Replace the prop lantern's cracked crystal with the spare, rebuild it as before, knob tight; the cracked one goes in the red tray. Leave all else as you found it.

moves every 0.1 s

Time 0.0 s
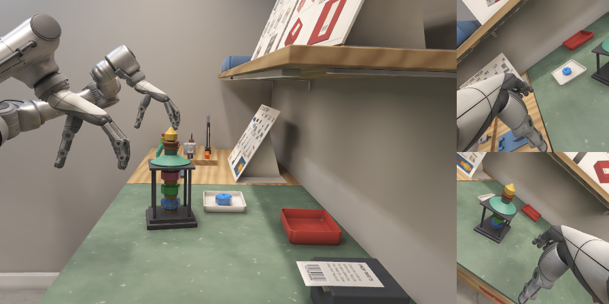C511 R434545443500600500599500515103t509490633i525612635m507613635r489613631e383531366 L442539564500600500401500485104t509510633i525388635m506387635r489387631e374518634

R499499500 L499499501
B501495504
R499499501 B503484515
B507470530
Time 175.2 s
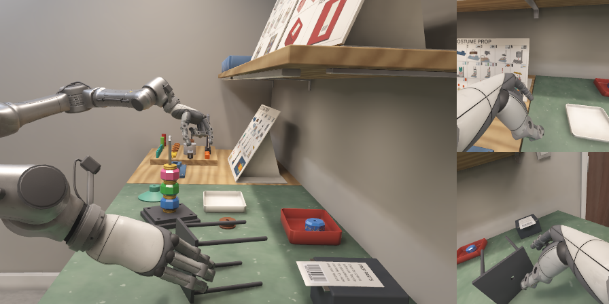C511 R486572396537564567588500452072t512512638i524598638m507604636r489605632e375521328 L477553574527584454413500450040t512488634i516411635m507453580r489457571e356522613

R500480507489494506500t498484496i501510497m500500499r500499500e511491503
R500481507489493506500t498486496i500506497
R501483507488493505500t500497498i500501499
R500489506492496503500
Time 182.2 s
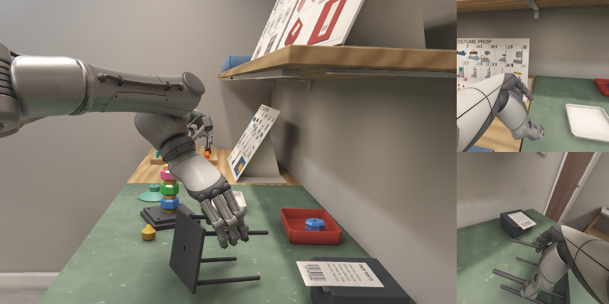C511 R503567419528595517551500414084t510499634i525603635m506596635r489595632e429506361 L477553574527584454413500450040t512488634i516411635m507453580r489457571e356522614

R500491506495492508500t498520501
R499492507495492508500t498520501
R499493506494492508500t498520501
R498495507493491508500t498520501
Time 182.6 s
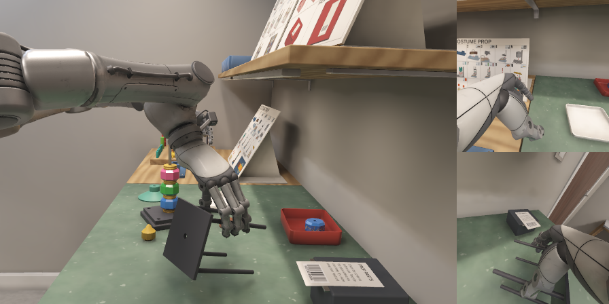C511 R503564422515598511561500421084t510499634i525603635m506596635r489595632e432505364 L477553574527584454414500450040t512488634i516411635m507453580r489457571e356522614

R498496507493491509500t498520501
R497496506493491509500t498520501e508494514
R496497506492490509500t498520501
R496497506491490508500t498520501
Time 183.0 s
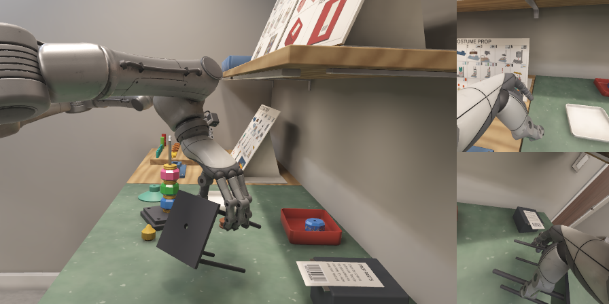C511 R501563424501600501571500430084t510499634i525603635m506596635r489595632e434503369 L477553574527584454414500450040t512488634i516411635m507453580r489457571e356522614

R495498506491490508500t498520501
R495499506491490508500t498520501
R494499505490490508500t498520501
R494500505490490507500t498520501
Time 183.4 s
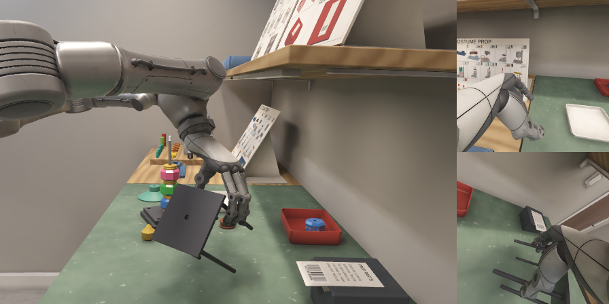C511 R499563426490598485581500442084t510499634i525603635m506596635r489595632e437502374 L477553574527584454414500450040t512488634i516411635m507453580r489457571e356522614

R493501504490490507500t498520500
R493501503489490507500t498520500
R493501503488490506500t497520501
R493502503489490506500t497520501
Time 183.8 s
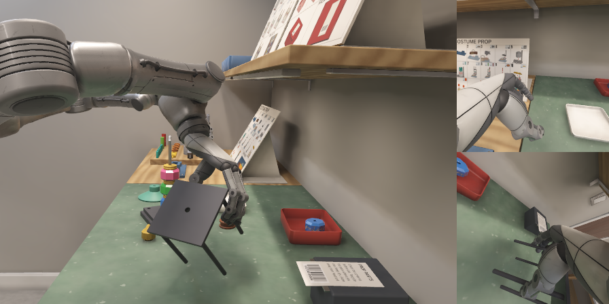C511 R496564426484593468589499455083t510499634i525602635m506596635r489595632e439501379 L477552574527584454413500450040t512488634i516411635m507453580r489457571e356522614

R492504501489490506500t497520501
R492504500488490505500t497520501
R492504500488491504500t497520501
R492505499489491504500t497520501
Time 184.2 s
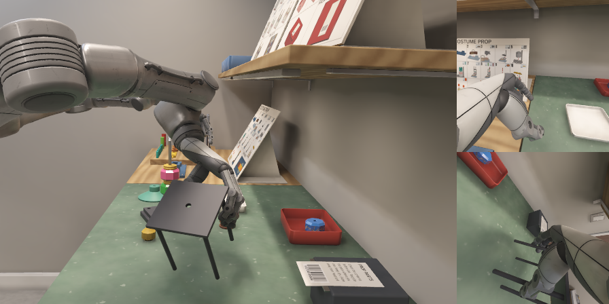C511 R493565426484585450595499468084t510499634i525602635m506596635r489595632e441500382 L477552574527584454413500450040t512488634i516411635m507453580r489457571e356522614

R493505499489490504500t497520501
R493505498489491503500t497520501
R493506497489491502500t497520501
R493506497489491502500t497520501m501498500
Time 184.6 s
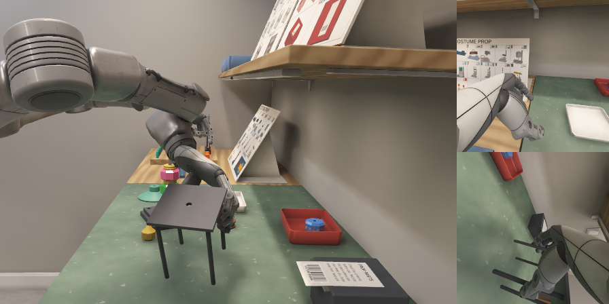C511 R491568424489575434598499482084t510499634i525602635m506596635r489595632e442500385 L477553575527584454413500450040t512488634i516411635m507453580r489457571e356522614

R493506497489492502500t497520501
R494507497490492502500t497520501
R495507496490492501500t497520501
R494506495491493501500t497520501
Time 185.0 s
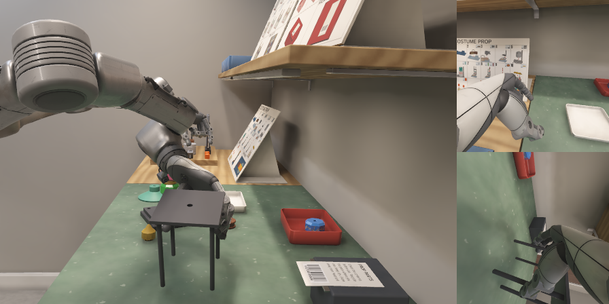C511 R489571422497563422600499495084t510499634i525602635m507596635r489595632e443500387 L477553575527584454413500450040t512488634i516411635m507453580r489457571e356522614

R495506496491493501500t497520501
R496506496492493500500t497520501
R496505496492494500500t497520501r501497500
R496504496493495500500t497520501
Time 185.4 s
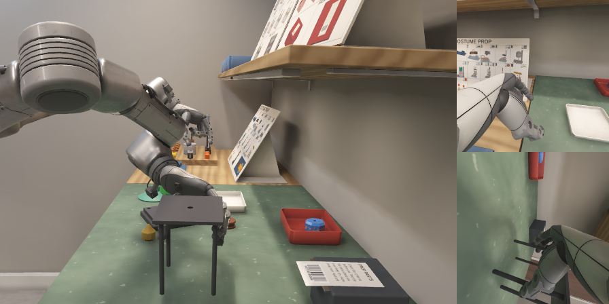C511 R488573420504554416600500504084t510499634i525602635m507596635r489595632e444500389 L477553575527584454413500450040t512488634i516411635m507453580r489457571e356522614

R498502498496497500500t497520501
Rt497520501r500497500
R499499500t497520501
Rt497520501
R499500500t497520501
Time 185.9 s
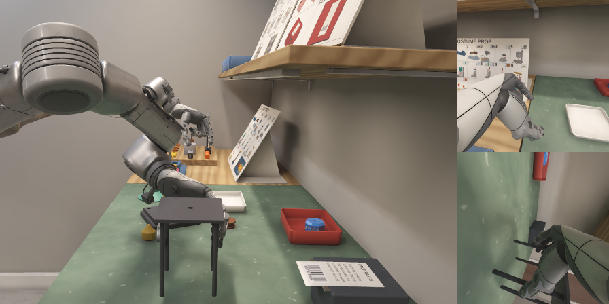C511 R488574419507550414600500508084t510499634i525602635m507596635r490595631e444500389 L477553575527584454413500450040t512488634i516411635m507453580r489457571e356522614

R499502500500500499500t497520501
R499505500499500499500t497520501
R498506500t497520501e504499510
R498505500499500499500t497520501e503496511
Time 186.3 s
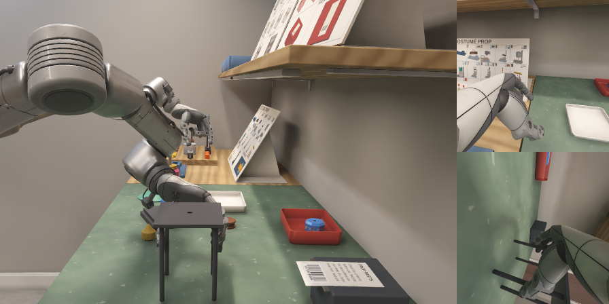C511 R488576419507549413600499508084t510499634i525602635m507596635r490595631e445501391 L477552575527584454414500450040t512488634i516411635m507453580r489457571e356522614

Rt497520501m500498500e502496509
R499500500t498515501i499488501m500499500r500498500
Rt499505501i500496501r500499500
Rt500499500i500501500m500501500r500501500
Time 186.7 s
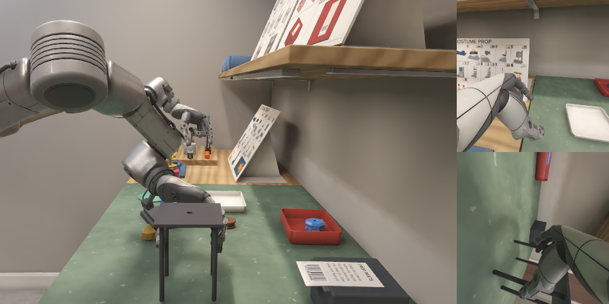C511 R488576420508548413600498508084t510498634i525602635m507596636r489595631e445499393 L477552575527584454413500450040t512488634i516411635m507453580r489457571e356522614

hold
Ri500501500m500502500r500501500
Rt500500501i500501500r500501500
Rt500498500i500503500m500503500r500503500
Rt499494499i500506500m500508500r500509500
Rt499490497i499508499m500515500r500516500
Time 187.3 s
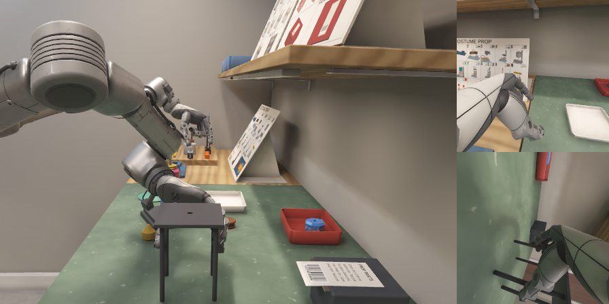C511 R488577420508548413600498508094t509494634i526608635m507600636r489600631e445499393 L477553575527584454413500450040t512488634i516411635m507453580r489457571e356522614

Rt499489496i499509497m500516498r499516498
Rt499488494i499509495m499514495r499515496
Rt499493496i500508496m499510495r499510495
Rt500497498
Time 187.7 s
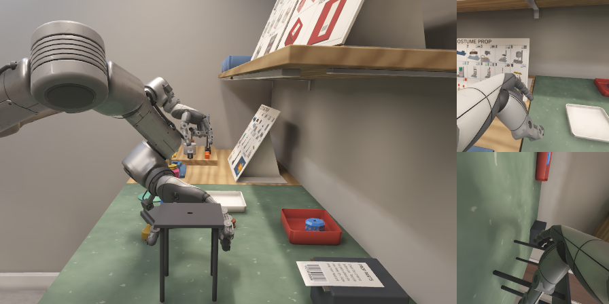C511 R488577420508548413600498508103t508481628i525619631m506619632r489620628e445499393 L477553575527584454413500450040t512488634i516411635m507453580r489457571e356522614

Rt500501500
hold
hold
R498495510502500500500t500497499i500503498m500503498r500503498
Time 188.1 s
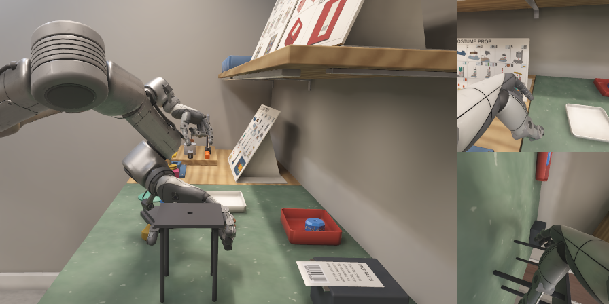C511 R488577420508549413600498508103t508482628i525621630m506621630r488622626e445499393 L477553575527584454413500450040t512488634i516411635m507453580r489457571e356522614

R498490520505500500500t499496498i500504497m500504497r500504497e501494512
R498485526507500500500
R498481526510499500500
R498478517514499501500
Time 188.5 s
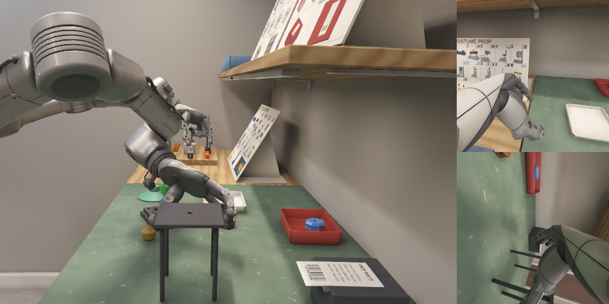C511 R487571431508559420600498509103t507478627i525625627m506625628r488626623e444496396 L477553575527584454413500450040t512488634i516411635m507453580r489457571e356522614

R499474506518500501500
R500472499520500500500
R500473495520500500500
R500474493519500501500
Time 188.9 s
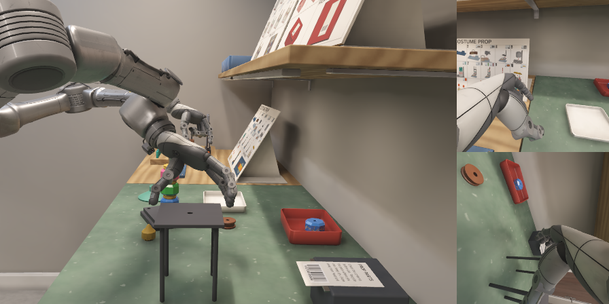C511 R487560431507579440600498508103t507478627i525625627m506625627r488626623e437493382 L477552574527584454413500450040t512488634i516411635m507453580r489457571e356522614

R501476491519499501500
R501477488520499500500
R500479485520500500500
R500481482520500500500
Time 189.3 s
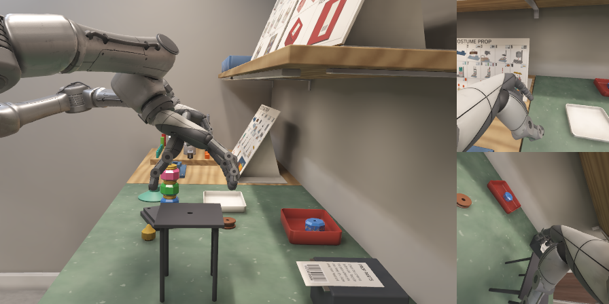C511 R488551427506594465600497508103t507478627i525625627m506625627r488626623e426496364 L477552574527584454413500450040t512488634i516411635m507453580r489457571e356522614

R500484478519500501500
R501486475519500501500
R501487472520500500500
R500488471520500500500
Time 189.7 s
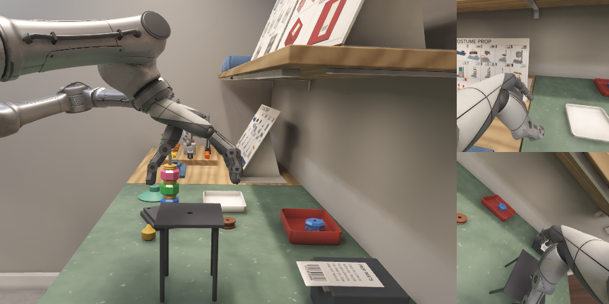C511 R489546418504600493600496508103t507478627i525625627m506625627r488626623e414503348 L477553574527584454413500450040t512488634i516411635m507453580r489457571e356522614

R500489472518500500500
R500491479514499501500
R500494487510499500500
R500497494505500500500
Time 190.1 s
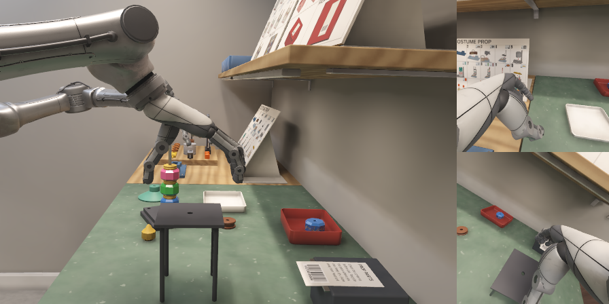C511 R489543410503599512600496508103t507478627i525625627m506625627r488626623e403509340 L477552574527584454413500450040t512488634i516411635m507453580r489457571e356522613

hold
hold
hold
R498508500t500502501i500499501r500498501
R498517499t500506502i500496501m500499500r500494504
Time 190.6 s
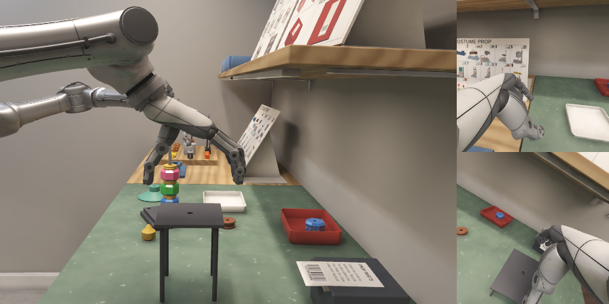C511 R489544410503599512600496508103t507478627i525625627m506625627r488626623e403509339 L477552574527584454413500450040t512488634i516411635m507453580r489457571e356522613

R498523499t500503501i500496502m500497502r500498502
R498526500t500504502i500495503m500496503r500496503
R498524501t500503502i500498502m500496503r500495503
R499517501i500497502m500495503
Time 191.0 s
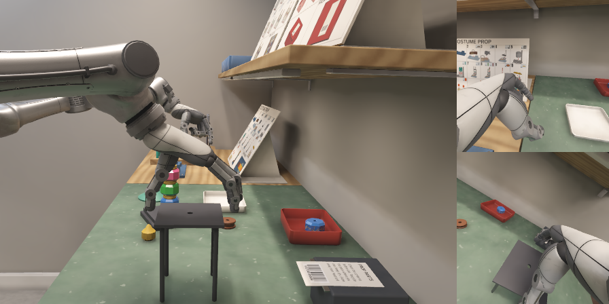C511 R489555410503599512600496508103t508483629i525620630m506622630r488620627e402511338 L477552574527584454413500450040t512488634i516411635m507453580r489457571e356522613

R499511501t500502502i500496503m500495503r500495503
R499507500t500503502m500495503r500495503
R499503500t500503502i500495503m500496503r500495502
Rt501505502i500493502m500495502r500495501
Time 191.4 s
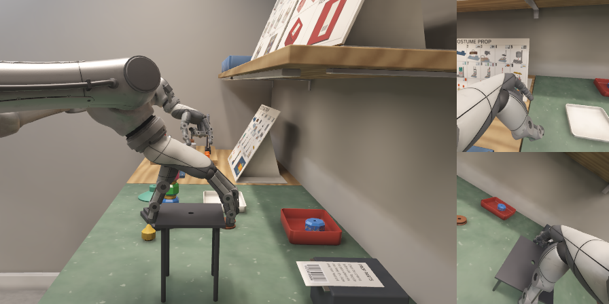C511 R489559410503599512600496508103t508486631i525616633m506616634r489614631e402511338 L477552574527584454413500450040t512488634i516411635m507453580r489457571e356522613

Rt501505502i500494502m500495501r500495500
Rt500501500i500499500m500495500r500499500
Ri500502499m500496500
Rt500503501i500501500m500499501r500498501
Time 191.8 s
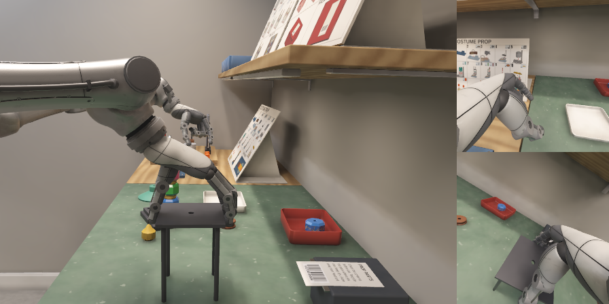C511 R489559410503599512600496508103t508486631i525613634m506611635r489612631e402511338 L477552574527584454413500450040t512488634i516411635m507453580r489457571e356522613

Rt500509503i500498501m500498501
Rt500515504i500494502m500496501
Rt500518504i500492502m500494500
Rt500517504
Rt500516503r500497501
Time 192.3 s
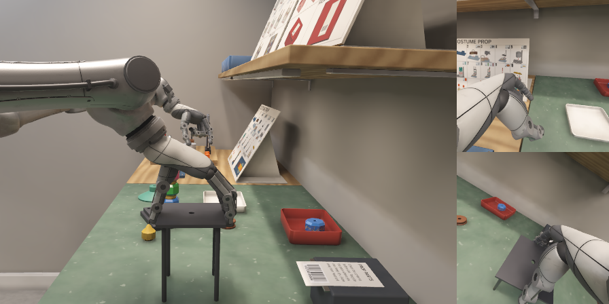C511 R489559410502599512600497508103t509488632i525613634m506611635r488612631e402511338 L477552574527584454413500450040t512488634i516411635m507453580r489457571e356522613

Rt500515503
Rt500516503
Rt500515503
Rt499515503
R498495501t499515503
R498491501t499515503
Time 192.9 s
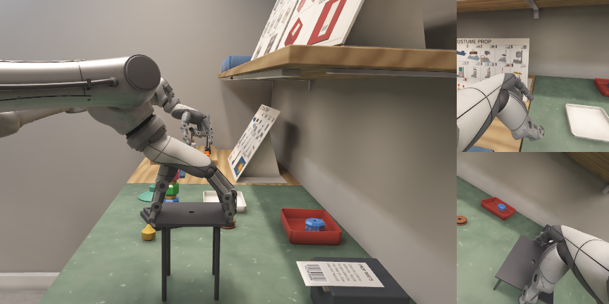C511 R489558410502599512600497508103t509489632i525613634m506611635r488612631e402511338 L477553574527584454413500450040t512488634i516411635m507453580r489457571e356522613

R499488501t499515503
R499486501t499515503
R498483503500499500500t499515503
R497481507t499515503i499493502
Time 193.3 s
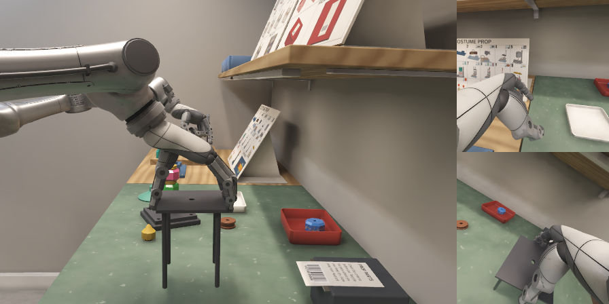C511 R489552411502599513600496509103t509489632i525613634m506611635r488612631e402510339 L477552574527584454413500450040t512488634i516411635m507453580r489457571e356522613

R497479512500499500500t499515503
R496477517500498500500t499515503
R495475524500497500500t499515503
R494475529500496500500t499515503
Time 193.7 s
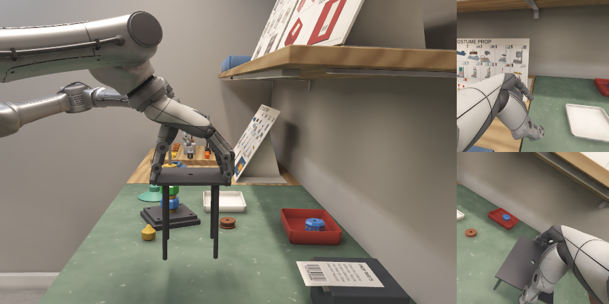C511 R487543419502599513599497512103t509489632i525613634m506611635r488612631e406508341 L477552574527584454414500450040t512488634i516411635m507453580r489457571e356522613

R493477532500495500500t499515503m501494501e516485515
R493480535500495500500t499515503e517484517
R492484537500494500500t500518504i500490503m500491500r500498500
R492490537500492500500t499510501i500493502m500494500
